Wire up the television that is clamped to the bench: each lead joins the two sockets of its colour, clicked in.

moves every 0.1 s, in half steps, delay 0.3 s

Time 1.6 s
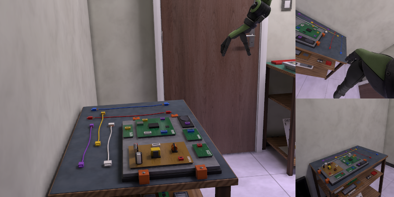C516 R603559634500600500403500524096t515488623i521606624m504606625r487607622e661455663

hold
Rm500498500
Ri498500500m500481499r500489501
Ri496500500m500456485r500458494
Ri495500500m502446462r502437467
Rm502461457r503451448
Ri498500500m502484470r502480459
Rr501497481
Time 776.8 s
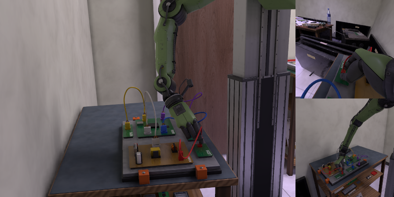C516 R539610502544590499506497400000t516537624i516558625m506545562r490543556e525507562

R496504504
R496504504
hold
hold
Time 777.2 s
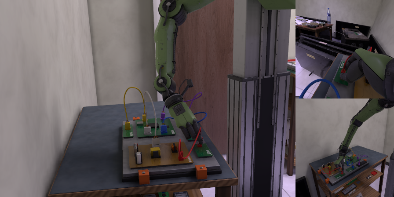C516 R539610502543590500506497400000t517537624i516558625m506545562r490543556e524507562

R498502502t500520492i504477490
R498500502502498500500t501521492i505476490
R498498502498496498500t501522491
R498498504494496495500
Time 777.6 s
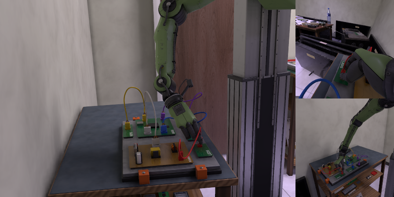C516 R539610502543590500506497400000t517537624i516558625m506545562r490543556e524507562

R498500504494496495500
hold
hold
hold
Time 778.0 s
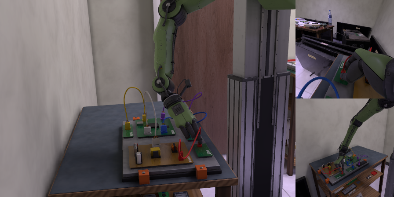C516 R538609502545589498508494401000t516537624i516558626m506545562r490543556e525507562

R502500500t502524490i505474488
R504500502t502525489
R504502502
R502504502498500500500
R500506500496500500500
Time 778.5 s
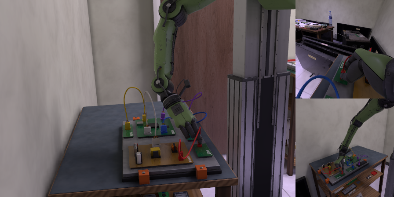C516 R539609502545589498509494401000t516537624i516558625m506545562r490543556e525507562

R500508502494500499500
hold
hold
R500506500
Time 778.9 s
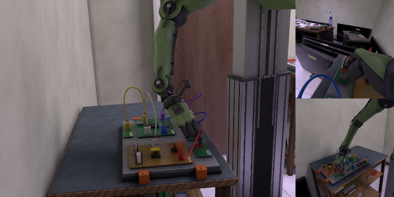C516 R539610503545589497509492401000t517537623i516558626m506545562r490543556e526509563

hold
hold
R500504502496500498500t501525489i506471485
R500504502493498495500t501526488i506469484
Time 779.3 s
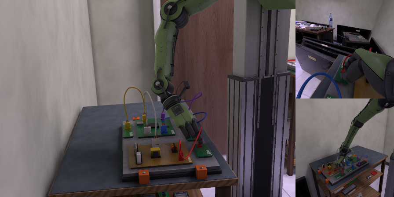C516 R539610503545589495509490401000t517538623i516558626m506545562r490543556e526509563

R500506502492498497500t501527488
hold
hold
R500506500
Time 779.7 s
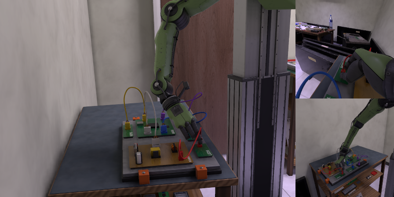C516 R539610503547588493509488401000t517538623i516558626m506545562r490543556e527511563

R500508500
R500508500500502500500
hold
hold
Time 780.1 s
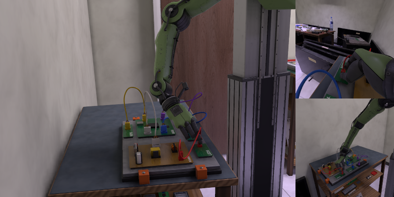C516 R538610503547588492509486401000t518538623i516558626m506545562r490543556e528512564

R500506502498498502500
R500506502494494503500t500528487i507468483
R502506502493494505500
R502506500497494506500
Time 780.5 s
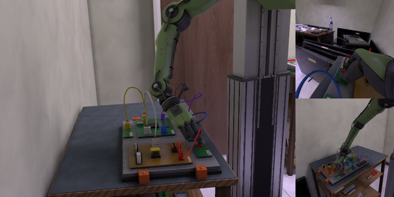C516 R538610503547588491509485401000t518538623i516558626m506545562r490543556e528512564

R500504500503496506500
R500504500505498507500
R500506500503500506500
R498506500502502504500
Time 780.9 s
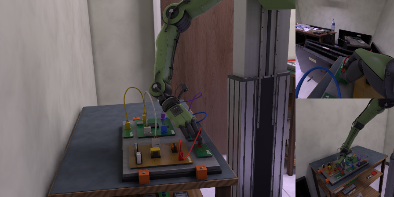C516 R539610503546588490513482403000t518538623i516558626m506545562r490543556e528513564

hold
hold
Rt500533484i508464479
R496506502t500534483i508463478
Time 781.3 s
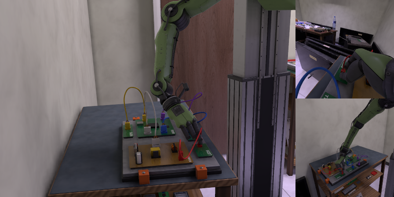C516 R539611503543590493515485402000t518538623i516558626m506545562r490543556e527511563

R496506502498502502500t500534482
R496506502i508462477
R496508502498500502500
R496510502498500502500t502534481i508463478
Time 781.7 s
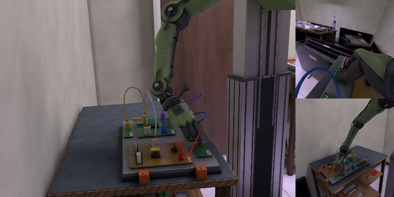C516 R538611503543590492515485402000t518538623i516558626m506545562r490543556e527512563

hold
hold
R498506500500500500500
hold
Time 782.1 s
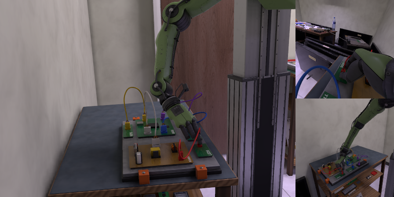C516 R538611503543590491515483403000t519539623i516558626m506545562r490543556e528512564

hold
Rt501533482
R498504500504502502500t500524489i506472486m500500502r500499502
R500504498506502503500t497503498i501493496m500499507r500499505
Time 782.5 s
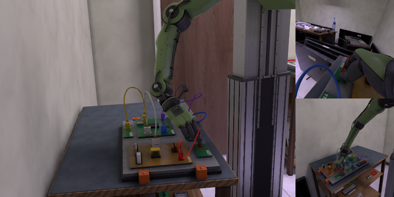C516 R538611503543590490515482403000t519539623i516558626m506545562r490543556e528513564

R500502498506502501500t496489501i499508499m500499510r500496507
R500502498506502501500t496486501i499510500r500498507
R500500498t497486502i499511501m500500505r500499506
R500496498504500500500t499494501i500505501
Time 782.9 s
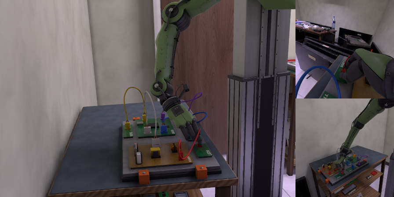C516 R538611503542590492514484402000t518537623i516559625m507544567r490542559e528512564

R498492498506500501500t500499500i500501500
R496486498512500503500t500502500i500499500
R493480495519500506500
R487472494524498505500t500501500
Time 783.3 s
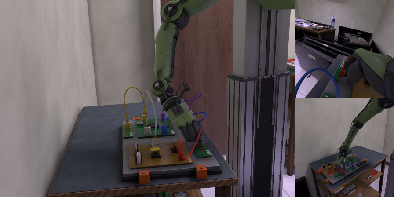C516 R538611502542591494513488402018t515524625i515569626m507544574r490540566e527511563

R481464494524496503500
R472456497522492499500
R468450500523486495500
R475446503519482488500
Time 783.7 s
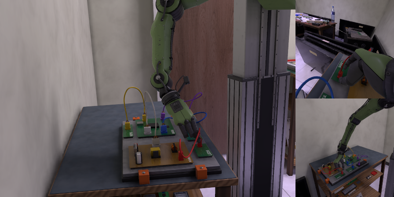C516 R535605502539592509514504401016t515525625i515569626m507544574r490540566e521499556

R492444501516482482500
R512442497509482475500
R531442494505480470500
R550446486499480470500
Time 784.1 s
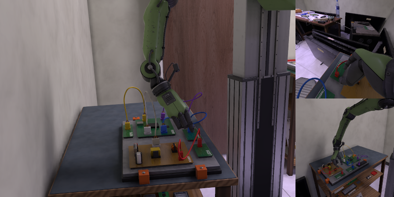C516 R531595503544586526526515405016t515525625i515569626m507544574r490540566e518488544

R563452479493480471500
R576460471487482472500
R584464467481486474500
R591468462477490475500
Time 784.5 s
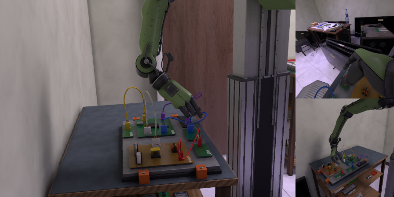C516 R540583500556576533542509410016t515525625i515569626m507544574r490540566e518486539

R593472460472494477500
R596476457468498480500
R596480455466502482500
R598482453466508484500
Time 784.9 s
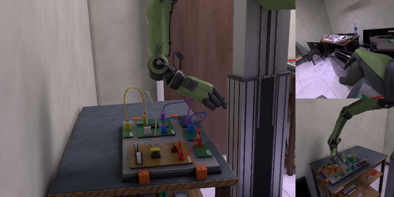C516 R558576492566570527549486414016t515525625i515569626m507544574r490540566e519489539

R598482453465512486500
R596480453467516488500
R594478453469518488500
R594474453473522489500
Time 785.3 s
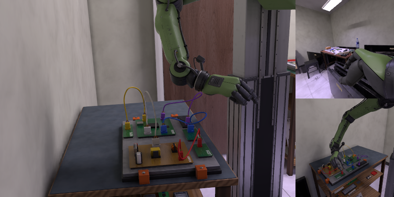C516 R576573483574567510544464418016t515525625i515569626m507544574r490540566e520496543

R588472456475522489500
R556482472485514494500
R521494490494506497500
hold
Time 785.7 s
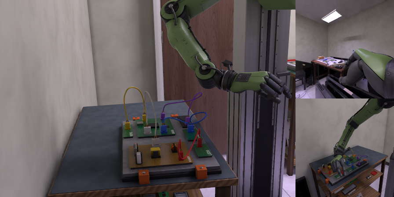C516 R598566471579559483528442423016t515525625i515569626m507544574r490540566e528514551

hold
hold
hold
hold
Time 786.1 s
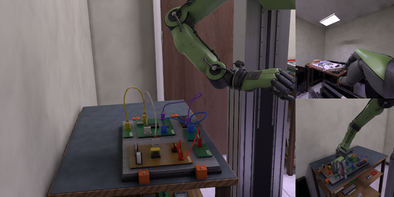C516 R601566469579558480525440424016t515525625i515569626m507544574r490540566e530517552

hold
R500500500
hold
hold
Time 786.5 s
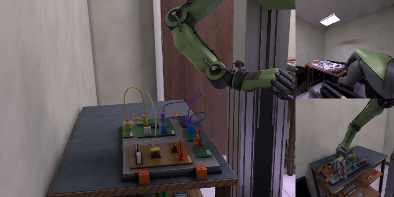C516 R601566469579558480525440424016t515525625i515569626m507544574r490540566e530517552

hold
hold
hold
hold
